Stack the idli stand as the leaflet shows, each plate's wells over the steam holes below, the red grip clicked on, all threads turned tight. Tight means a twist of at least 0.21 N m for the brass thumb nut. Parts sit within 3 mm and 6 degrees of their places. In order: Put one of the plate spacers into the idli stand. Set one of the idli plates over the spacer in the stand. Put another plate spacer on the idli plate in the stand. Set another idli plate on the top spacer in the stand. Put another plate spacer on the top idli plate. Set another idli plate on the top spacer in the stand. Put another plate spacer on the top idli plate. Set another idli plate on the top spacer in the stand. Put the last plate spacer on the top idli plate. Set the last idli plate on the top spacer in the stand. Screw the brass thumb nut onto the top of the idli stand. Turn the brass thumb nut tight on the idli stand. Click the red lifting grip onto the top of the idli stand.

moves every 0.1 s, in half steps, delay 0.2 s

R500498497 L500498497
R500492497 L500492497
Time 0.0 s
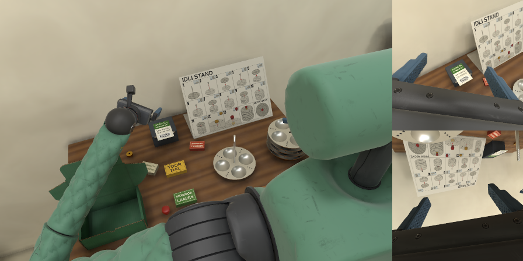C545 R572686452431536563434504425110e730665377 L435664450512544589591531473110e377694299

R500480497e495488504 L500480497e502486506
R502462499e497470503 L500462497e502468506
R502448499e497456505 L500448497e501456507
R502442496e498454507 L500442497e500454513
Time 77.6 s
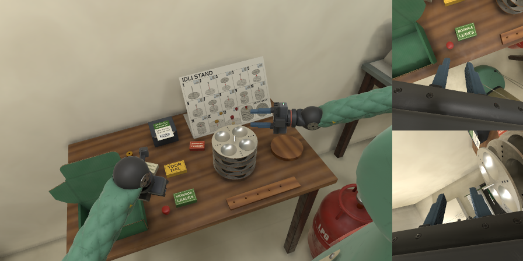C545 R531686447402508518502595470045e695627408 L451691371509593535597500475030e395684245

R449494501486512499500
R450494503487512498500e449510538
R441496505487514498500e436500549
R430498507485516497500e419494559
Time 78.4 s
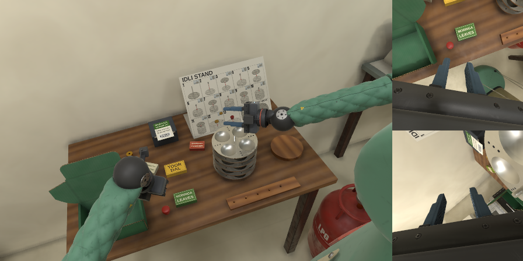C545 R506685450408518535497586449045e675632422 L450691372509593535597500475030e394684245

R386500508474526494500
R387500509474526494500
R389502508472526495500
R390500507472526495500
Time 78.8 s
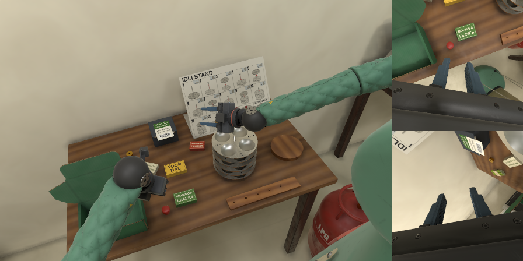C545 R483686453416529546490575434045e649630435 L450691372509593535597500475030e395684246

R389500505472526495500
R390500507474526494500
R389500508474526494500
R387500506471526493500
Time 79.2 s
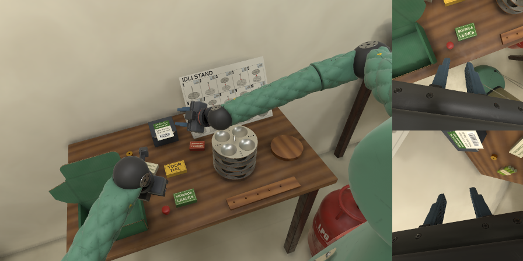C545 R460687455426542553480561423045e621629442 L450691371509593535597500475030e395684246

R390500507472526495500
R393500507472526495500
R395502506472526495500
R397508506472526495500
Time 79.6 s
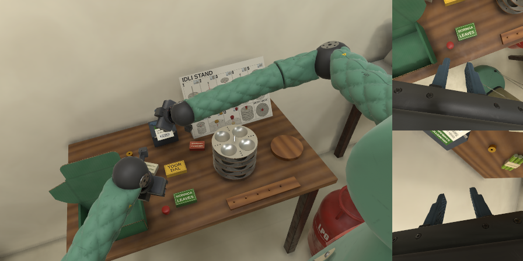C545 R436688457439556556467546417045e592627442 L450691371509593536597500475030e394684245

R407518505472526495500
R416530503472526495500
R429546503472526495500
R444566503472528495500
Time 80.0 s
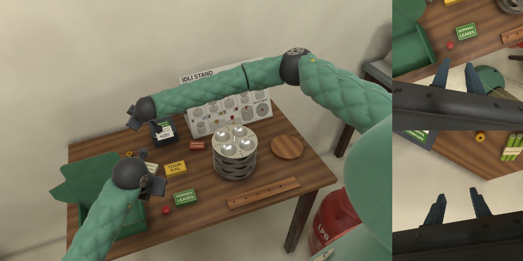C545 R413691458452570553453530417045e564628436 L450691371509593536597500475030e394684245

R462582501472528495500
R477596498471528496500
R490608498472526495500
R500614497475524495500
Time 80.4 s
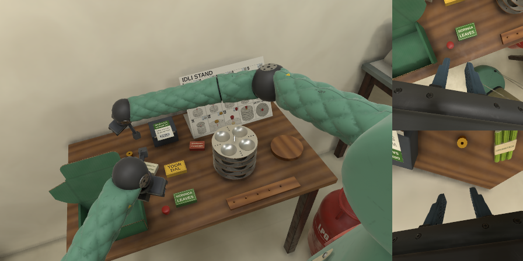C545 R400704459465582545438515423045e544635427 L450691371509593536597500475030e395684246

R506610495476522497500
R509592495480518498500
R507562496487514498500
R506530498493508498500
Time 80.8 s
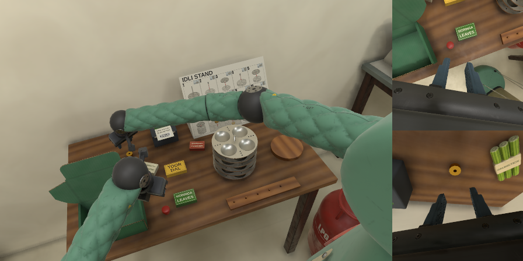C545 R398728458475591533426503433045e534648416 L450691371509593536597500475030e395684246

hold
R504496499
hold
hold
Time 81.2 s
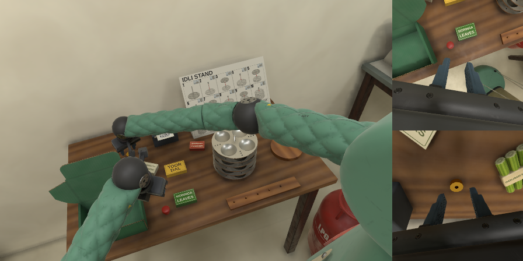C545 R399737458478594528421500438045e531652412 L450691371509593536597500475030e395684246

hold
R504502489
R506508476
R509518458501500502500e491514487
